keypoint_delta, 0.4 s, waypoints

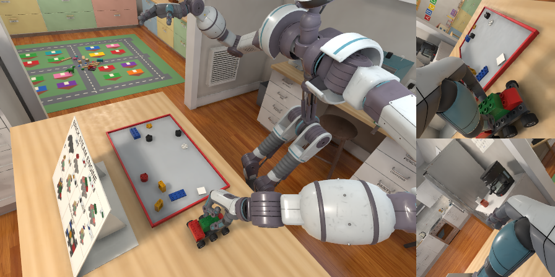R -216 326 1141, -26 25 -93, -95 9 29, 119, tips 21 -14 152, 30 130 154, 6 130 155. L 81 711 369, -34 93 -17, 55 5 -84, 11, tips 20 -37 152, 23 -82 154, 9 -56 79. Base. Camera 783, 7 67 74, 99 -10 0

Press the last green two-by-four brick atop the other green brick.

R499501498500500501500500501t500500500 L500514500495499508508501489t505472490i505529490m500501500 B500500500
